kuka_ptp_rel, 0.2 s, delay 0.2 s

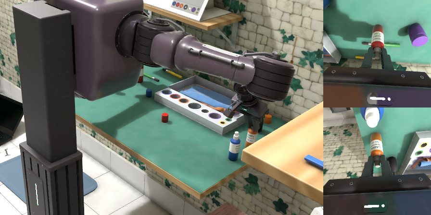R joints 81 77 -100 120 -53 -27 125, 466 -310 94, 42 0 -91, 1 100 0, 16. L joints 9 -6 18 108 7 -90 -26, 538 324 94, 43 -1 -90, 1 100 0, 19. Torso joints 769. Base. Camera -694 -990 852, 64 61 -48, 71 -71 5

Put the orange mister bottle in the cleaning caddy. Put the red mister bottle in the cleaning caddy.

R: GRIP(0.0)
L: GRIP(0.0)
